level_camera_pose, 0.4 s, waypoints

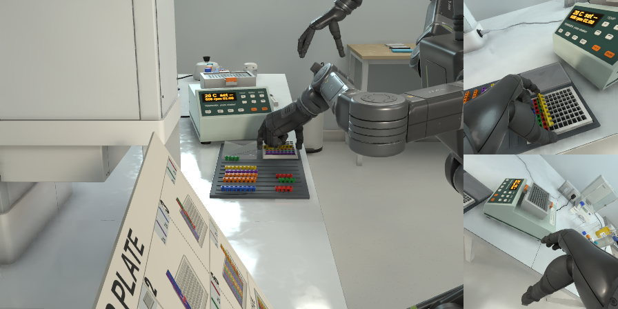R 266 221 1631, 0 100 0, -100 0 4, 96, tips 15 -12 123, 21 106 124, 4 106 125, -13 107 122, -28 104 102. L 113 397 1288, -1 91 42, 100 1 1, 56, tips 15 2 124, 15 -95 125, 6 -44 74, -10 -40 66, -22 -40 59. Base. Camera 1280, 0 31 95, 100 1 0
R566555658500600500400500504096t500500500i500500500m500500500r500500500l500500500 L528599572499591542600501501056t500500500i500500500m500500500r500500500l500500500 B500500500

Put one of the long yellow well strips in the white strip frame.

L528599572499591542600501501048t500495500i500507500m499500500r501500500
